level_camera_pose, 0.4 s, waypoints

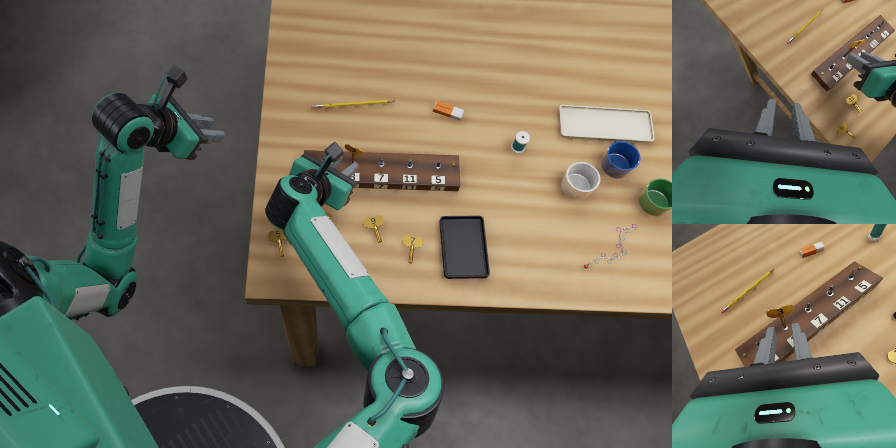R 27 1143 615, 44 60 67, 84 -1 -54, 24. L -214 1060 641, 50 76 41, 63 1 -78, 25. Camera 1212, 1 92 40, 100 -1 0
R507786404544560567584499446024 L446765410550576541563501422025

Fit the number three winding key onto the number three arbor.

R500774394539571559584499446024
